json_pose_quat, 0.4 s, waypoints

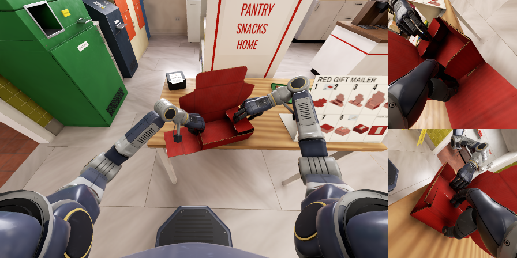R 526 -238 878, 20 26 -95, -25 95 20, 60, tips 15 11 124, 24 89 125, 7 83 125, -10 40 66, -21 39 60. L 492 -14 818, 21 1 -98, -16 99 -3, 0, tips 14 -39 124, 20 -52 124, 4 -51 125, -13 -51 121, -28 -51 109. Base. Head 0 52. Camera 105 -1 1344, 62 0 -79, 0 -100 0
{"right": {"position": [0.526, -0.238, 0.878], "rotation": [0.116, -0.114, 0.980, 0.118], "gripper": 0.060, "thumb": [0.015, 0.011, 0.124], "index": [0.024, 0.089, 0.125], "middle": [0.007, 0.083, 0.125], "ring": [-0.010, 0.040, 0.066], "little": [-0.021, 0.039, 0.060]}, "left": {"position": [0.492, -0.014, 0.818], "rotation": [0.107, -0.082, 0.991, -0.006], "gripper": 0.000, "thumb": [0.014, -0.039, 0.124], "index": [0.020, -0.052, 0.124], "middle": [0.004, -0.051, 0.125], "ring": [-0.013, -0.051, 0.121], "little": [-0.028, -0.051, 0.109]}, "base": [0.000, 0.000, 0.000], "head": [-0.001, 0.908]}

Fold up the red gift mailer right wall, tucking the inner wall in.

{"right": {"position": [0.528, -0.237, 0.873], "rotation": [0.116, -0.109, 0.979, 0.125], "gripper": 0.058, "thumb": [0.015, 0.010, 0.124], "index": [0.024, 0.083, 0.125], "middle": [0.006, 0.083, 0.125]}, "left": {"position": [0.492, -0.012, 0.803], "rotation": [0.100, -0.081, 0.992, 0.001], "thumb": [0.016, -0.052, 0.119], "index": [0.020, -0.048, 0.123], "middle": [0.005, -0.047, 0.123], "ring": [-0.013, -0.050, 0.120]}, "head": [-0.004, 0.906]}
